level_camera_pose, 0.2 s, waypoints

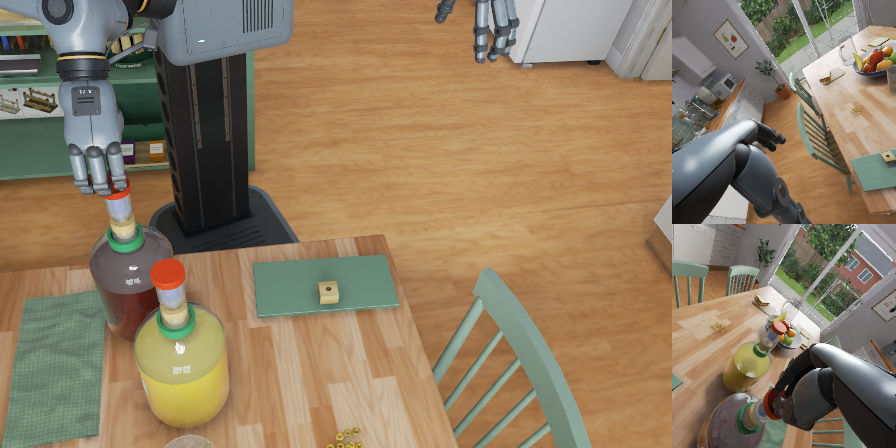R -255 600 617, 0 100 -1, 22 -1 -98, 7, tips 17 37 122, 25 59 123, 6 61 123, -14 63 121. L 243 465 849, 0 100 0, -49 0 87, 96, tips 17 13 122, 29 -106 123, 6 -107 125, -18 -107 121. Camera 939, 7 73 68, 100 -9 0
R436650404500600499522499402007t500500500i500500500m500500500r500500500 L561616462500600500451500587096t500500500i500500500m500500500r500500500

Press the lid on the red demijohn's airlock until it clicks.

R436653404499600501522501402013t500495502i500502501 L561617462500600500451500587096
